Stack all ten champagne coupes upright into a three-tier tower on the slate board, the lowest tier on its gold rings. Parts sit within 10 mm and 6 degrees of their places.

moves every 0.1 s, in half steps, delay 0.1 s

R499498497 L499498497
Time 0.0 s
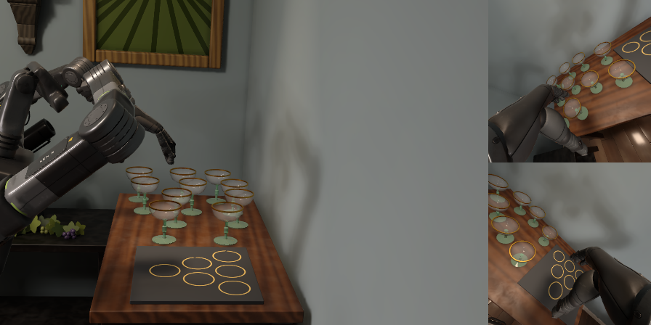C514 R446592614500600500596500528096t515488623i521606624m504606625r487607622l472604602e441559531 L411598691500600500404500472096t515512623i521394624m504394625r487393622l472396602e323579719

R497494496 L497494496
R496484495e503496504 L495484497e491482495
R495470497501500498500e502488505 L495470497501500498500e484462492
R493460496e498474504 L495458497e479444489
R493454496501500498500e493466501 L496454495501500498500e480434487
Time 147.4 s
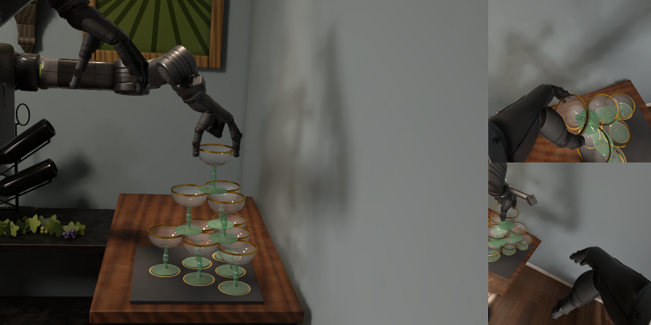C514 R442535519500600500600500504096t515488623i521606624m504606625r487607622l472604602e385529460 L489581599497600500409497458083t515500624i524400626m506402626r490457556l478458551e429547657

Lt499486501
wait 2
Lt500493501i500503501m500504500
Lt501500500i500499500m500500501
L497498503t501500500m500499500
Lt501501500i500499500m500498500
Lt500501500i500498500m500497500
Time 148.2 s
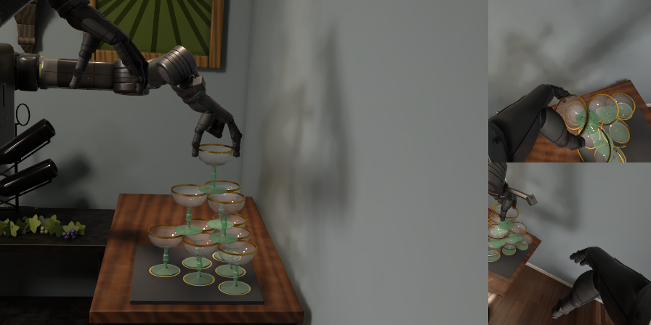C514 R442535519500600500600500504096t515488623i521606624m504606625r487607622l472604602e386529460 L489581599497600500409497458088t515502624i524398625m506401626r490457556l478458551e429547657

L498496501t500502500i500498500m500497500
L497482503500500498500t500510498i500497499m500494499r500501504l500501503
L497466512499500494500t500511498m500495499
L498446534t500508499r500502507l501502506
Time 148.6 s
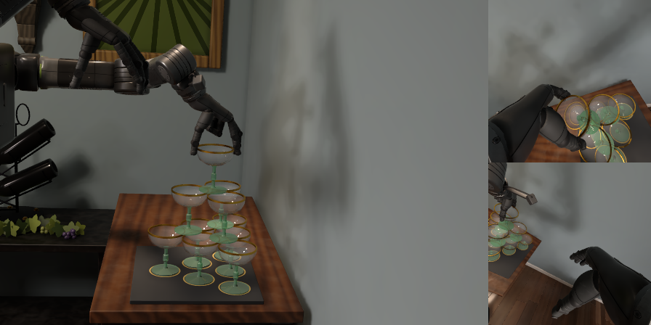C514 R442535519500600500600500504096t515488623i521606624m504606625r487607622l472604602e385529460 L489578600499600500409499458096t515511623i524395624m506396625r490458559l478459553e429546657

L497440561t500502500m500498500l500501504
L497446588r500500504l500500503e487474563
L498466602r500500502l500500502e479482577
L499482613r500500502
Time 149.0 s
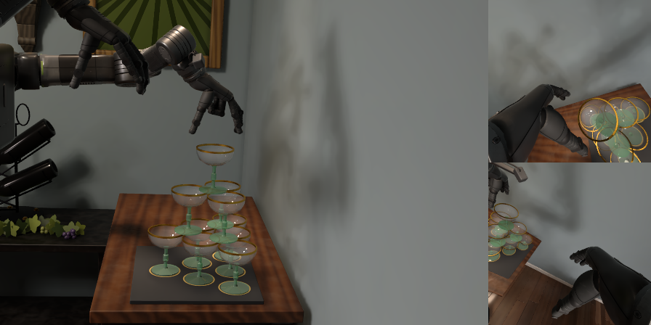C514 R442536519500600500600500504096t515488623i521606624m504606625r487607622l472604602e386529460 L489569615500600500409500458096t515513623i524394624m506394625r490459564l478460557e425542670

L499488615
L497498614r500500502l501500501
L497498613r500501501
L497498604
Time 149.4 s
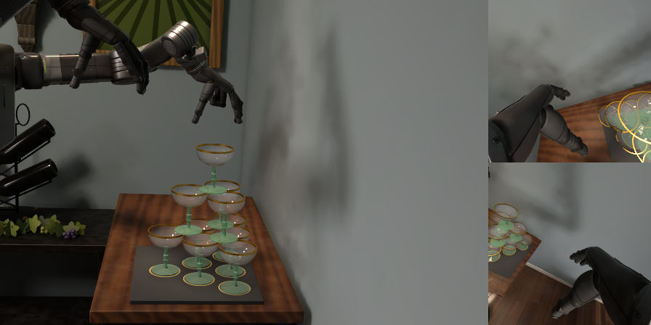C514 R442535519500600500600500504096t515488623i521606624m504606625r487607622l472604602e386529460 L488568638500600500409500458096t515513623i524394624m506394625r490459566l479460559e418544686

L496498592l500501501
L497498565e472498540
L498498541
L498496518
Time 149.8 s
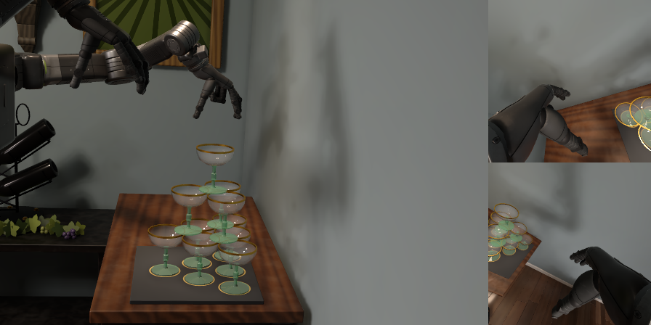C514 R442535519500600500600500504096t515488623i521606624m504606625r487607622l472604602e386529460 L488568652500600500409500458096t515513623i524394624m506394625r490460566l479461560e412544695

hold
hold
hold
hold
hold
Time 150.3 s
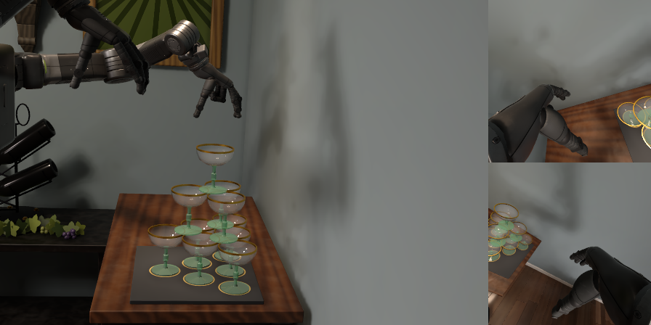C514 R442535519500600500600500504096t515488623i521606624m504606625r487607622l472604602e386529460 L488568653500600500409500458096t515513623i524394624m506394625r490460566l479461560e411544695

hold
L498498500
hold
hold
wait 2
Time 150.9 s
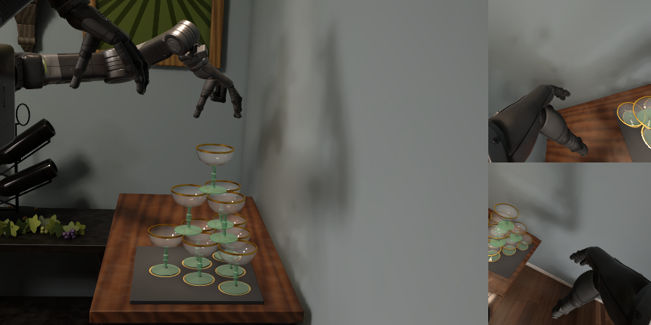C514 R442535519500600500600500504096t515488623i521606624m504606625r487607622l472604602e386529460 L488568652500600500409500458096t515513623i524394624m506394625r490460566l479461560e412544695

hold
hold
hold
hold
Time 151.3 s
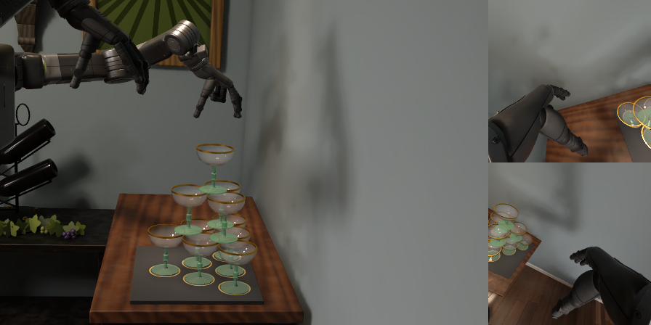C514 R442535519500600500600500504096t515488623i521606624m504606625r487607622l472604602e386529460 L488568652500600500409500458096t515513623i524394624m506394625r490460566l479461560e412544695

done
